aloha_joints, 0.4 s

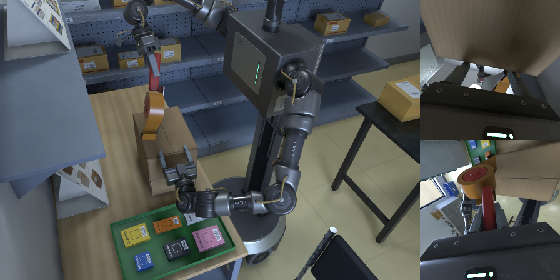R joints 118 27 -92 100 -56 37 4, 490 -31 481, -9 57 -81, -4 -82 -57, 22. L joints 36 39 -52 83 -35 60 36, 487 120 233, -9 -96 27, 100 -10 0, 84. Torso joints 818. Base. Camera 807 938 1123, -36 -63 -68, -89 45 6
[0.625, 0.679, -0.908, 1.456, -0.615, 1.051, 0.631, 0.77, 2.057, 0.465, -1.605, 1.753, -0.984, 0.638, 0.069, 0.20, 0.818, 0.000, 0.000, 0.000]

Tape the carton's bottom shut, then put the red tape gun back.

[0.631, 0.680, -0.920, 1.451, -0.619, 1.042, 0.623, 0.77, 2.178, -0.015, -1.819, 1.188, -1.144, 1.141, -0.070, 0.00, 0.817, 0.000, 0.000, 0.000]
